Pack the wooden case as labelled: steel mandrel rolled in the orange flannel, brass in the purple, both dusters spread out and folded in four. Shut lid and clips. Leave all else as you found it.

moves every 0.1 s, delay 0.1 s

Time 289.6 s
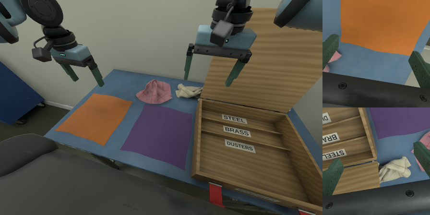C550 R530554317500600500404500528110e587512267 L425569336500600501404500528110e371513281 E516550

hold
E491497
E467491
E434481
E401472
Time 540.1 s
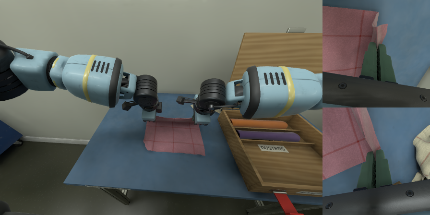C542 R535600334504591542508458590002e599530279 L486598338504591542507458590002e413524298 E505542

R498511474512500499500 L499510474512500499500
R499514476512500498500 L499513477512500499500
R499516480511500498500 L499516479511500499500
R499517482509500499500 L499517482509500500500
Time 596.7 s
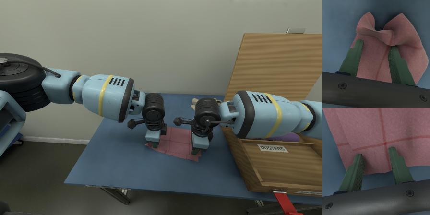C542 R531616307500600500516500599038e602548281 L490615315501600504513496599040e419534302 E505542

hold
hold
R500505500500500500490 L500504500500500500490
R500505500500500500490 L500504500500500500490
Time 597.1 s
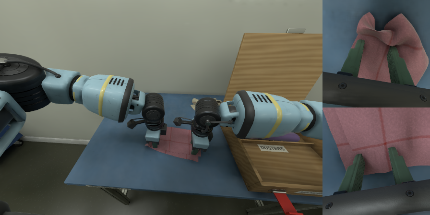C542 R531616307500600500516500599036e601548281 L490615315501600503513497599031e418534302 E505542

R501506500500500499490 L499504500500500501490
L499504501500500501490
R501505500500500500500
hold
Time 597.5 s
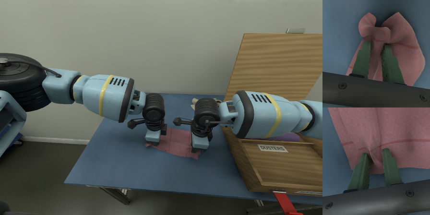C542 R531616307501600500516500599020e601548281 L490615315500600504513496599018e419534302 E505542

R501506501500500500490 L500504500500500500491
R501506501500500500490 L500504500500500500491
R501506500500500500494 L499504501500500500494
R501506500500500500494 L499504501499500500494
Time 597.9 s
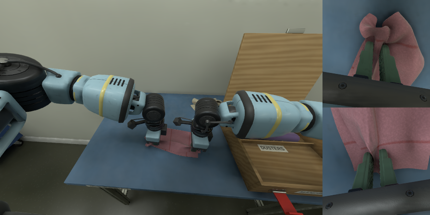C542 R531616307500600501516499599010e601548281 L490615315501600504513496599007e419534302 E505542

R501506500499500500495
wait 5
R501504500 L499503501
R501503500 L499502501
R500501500 L499500500
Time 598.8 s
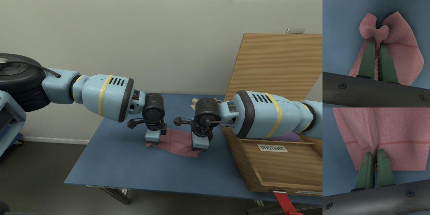C542 R531616307500600500516500599006e602548281 L490615315501600503513497599006e418534302 E505542

R500499500500500500490 L499498500
R500496501 L500495501500500500490
R500492502 L500492503
R500487504 L500487504
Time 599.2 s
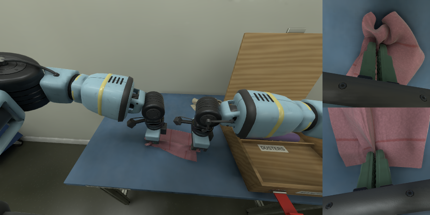C542 R531615307500600500515500599002e602547281 L490614315501600503513497599003e418534302 E505542

R500483505 L500483505
R500483504 L500483505
R501485504 L500485504
R501489504 L500489503
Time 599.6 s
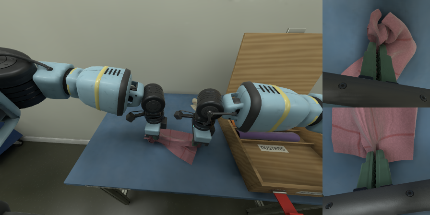C542 R531608308500600500515500599002e602544281 L490607317501600503513497599003e417531301 E505542

R500493503 L500493503
R500497501 L500497502
hold
hold
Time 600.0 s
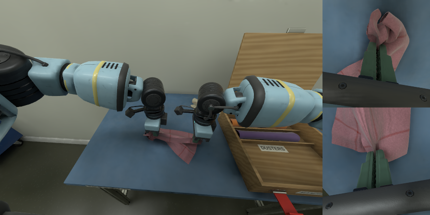C542 R531605310500600500515500599002e601543281 L490604318501600503513497599003e417530301 E505542

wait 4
R501501500
hold
hold
L500500500
L500500500500500500519
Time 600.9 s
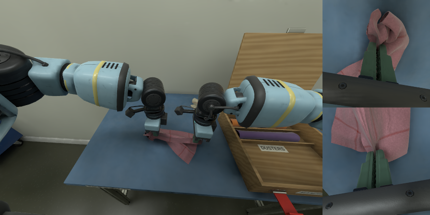C542 R531605310500600500515500599002e602543281 L490604318501600503513497599003e417530301 E505542

L500499500
hold
hold
L500498500500500500508e502495499
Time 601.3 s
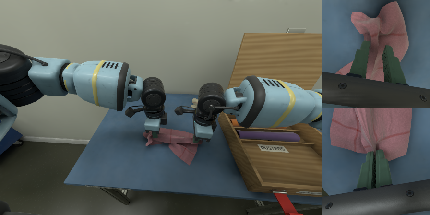C542 R531605310500600500515500599002e602543281 L490603318501600503513497599022e417530301 E505542

L499494500
L497488500500500500504
L494481501
L494483501
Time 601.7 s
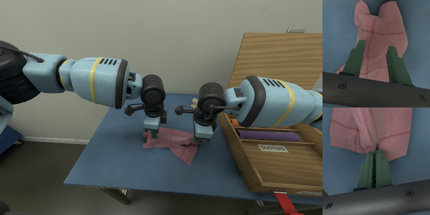C542 R531605310500600500515500599002e602543280 L490601318501600503513497599034e416527300 E505542

L497491500
hold
hold
hold
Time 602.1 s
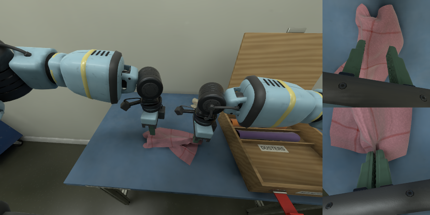C542 R531605310500600500515500599002e602543280 L488596318501600503513497599034e414525299 E505542

R498493503501500501500 L493498500
R497485506503500502500 L484495501500499500500
R496476509505499504500 L475491501499499500500
R494470512506499505500e504485496 L469489501499498500503e472493489
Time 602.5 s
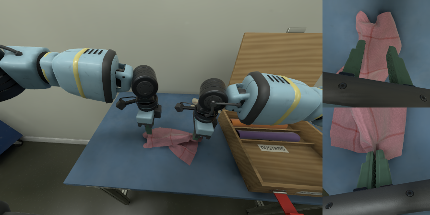C542 R531601311498600503515497599002e602542280 L483594318501600503513497599034e411525298 E505542

R493465515507499506500e503482496 L465488501499498500500
R491461518508499507500 L463489502498498500500
R490461519509498507500 L464492502498498501500
R489461519509498507500 L467494502498498501500
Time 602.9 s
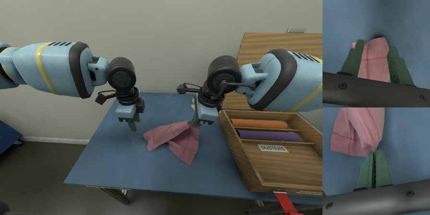C542 R527585318488598514514488598002e603535279 L468590319501600501510499600037e398523293 E505542

R488461519509499507500 L470498502
R486461519509500507500 L472501502e478501487
R484461520509500507500 L473503502
R483462520509500507500 L474503502
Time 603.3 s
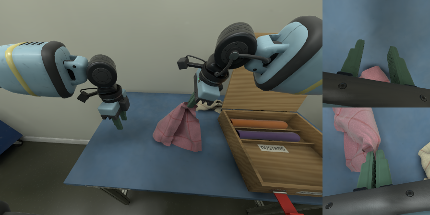C542 R521566327477593528515475596002e601529278 L454589320500600500509500600037e386525286 E505542

R482463521509500508500 L475504502
R481464522509500508500 L478503502
R480466522509500507500 L482503501
R479469523509500507500e485489504 L485503501
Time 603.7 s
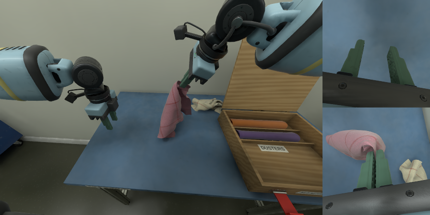C542 R514552336468587538518466592002e597526280 L445590320500600500509500600037e380527282 E505542

R478473524508501507500 L488503501
R476476525508500507500 L491503501
R473477527508500506500 L493502501
R472479528508500506500 L494502501
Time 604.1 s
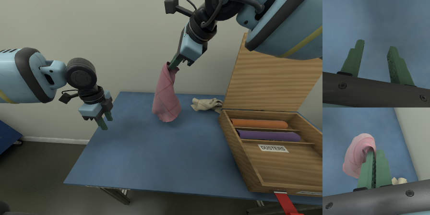C542 R504540346459578548521457588002e589522282 L441591321500600500509500600037e376529280 E505542

R472482526508500506500 L495502500
R475486524507500505500 L496502500
R480490519505500504500 Le499496498
R486493514504501503500
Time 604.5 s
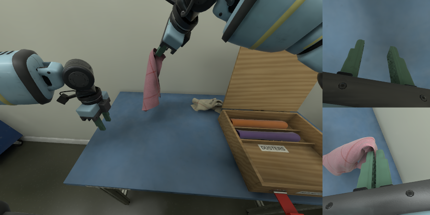C542 R492533357454570555525451583002e578521286 L439592321500600500509500600037e375529279 E505542

R493496507
hold
L500500500
hold
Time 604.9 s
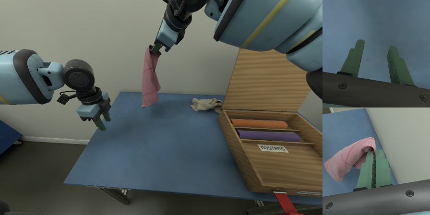C542 R489532360453567557527449582002e574521287 L439592321500600500509500600037e375528279 E505542

R500500500
hold
hold
hold
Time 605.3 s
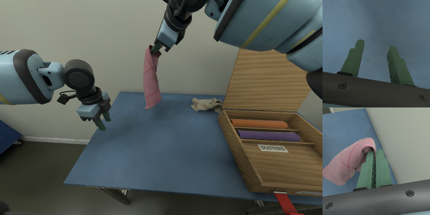C542 R489532360453567557527449582002e574521287 L439592321500600500509500600037e375528279 E505542

hold
hold
hold
hold
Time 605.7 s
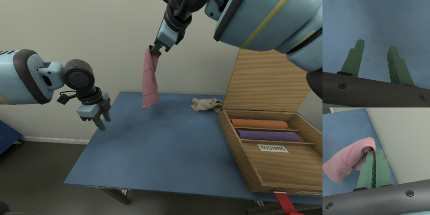C542 R489532360453567557527449582002e574521287 L439592321500600500509500600037e375528279 E505542

hold
hold
hold
hold
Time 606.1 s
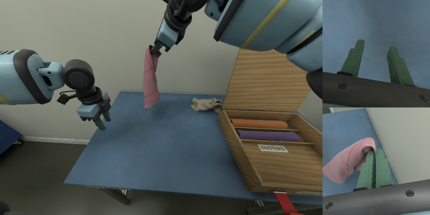C542 R489532360453567557527449582002e574521287 L439592321500600500509500600037e375528279 E505542

hold
hold
hold
hold
